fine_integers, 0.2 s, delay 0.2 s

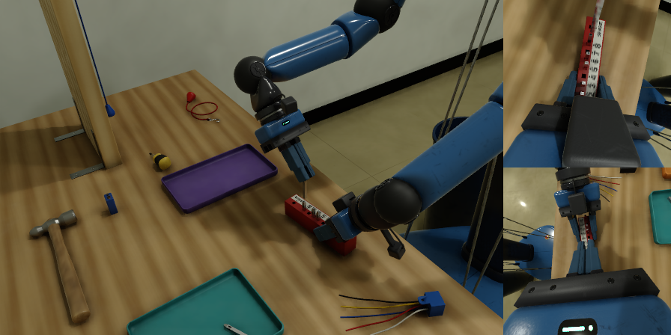R 553 -105 137, -6 65 -76, 100 9 0, 5. L 541 -42 27, 6 -67 -74, -100 -9 0, 39. Camera 1012 477 708, -40 -70 -59, -83 55 -8
55327,-10467,13749,-17146,-18775,-6374,518,54094,-4246,2749,18820,-17251,7184,3921

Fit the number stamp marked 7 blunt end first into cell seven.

55286,-9245,11434,-17146,-18758,-6396,589,54101,-4238,2742,18820,-17252,7186,2800
